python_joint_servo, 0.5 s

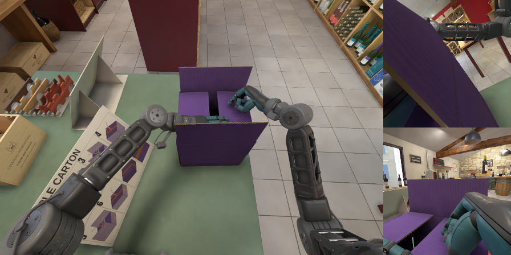R joints -2 18 23 120 52 -61 14, 539 -342 254, 45 55 -71, 89 -27 35, 0, tips 21 44 80, 17 48 124, 6 43 74, -10 40 66. L joints 66 3 -79 63 118 -54 -68, 481 -209 183, -12 -36 -92, 27 88 -38, 31, tips 56 -103 75, 27 -144 96, 4 -154 101, -18 -146 97. Torso joints 364. Base. Head -25 58. Camera 222 -29 754, 48 -22 -85, -42 -91 0
right.servo_j([-0.029, 0.321, 0.398, 2.098, 0.900, -1.062, 0.253])
right.gripper.move(0.000)
right.move_thumb(0.021, 0.044, 0.080)
right.move_index(0.017, 0.048, 0.124)
right.move_middle(0.006, 0.043, 0.074)
right.move_ring(-0.010, 0.040, 0.066)
left.servo_j([1.154, 0.051, -1.377, 1.104, 2.056, -0.942, -1.190])
left.gripper.move(0.031)
left.move_thumb(0.056, -0.103, 0.075)
left.move_index(0.027, -0.144, 0.096)
left.move_middle(0.004, -0.154, 0.101)
left.move_ring(-0.018, -0.146, 0.097)
torso.move(0.364)
base.move(0.000, 0.000, 0.000)
head.move(-0.437, 1.014)

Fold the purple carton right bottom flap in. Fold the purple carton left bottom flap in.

right.servo_j([0.390, 0.498, 0.262, 2.029, 0.726, -1.531, 0.681])
left.servo_j([1.154, 0.053, -1.382, 1.105, 2.048, -0.940, -1.192])
left.move_thumb(0.061, -0.101, 0.074)
left.move_index(0.027, -0.143, 0.097)
left.move_middle(0.005, -0.152, 0.103)
left.move_ring(-0.018, -0.144, 0.097)
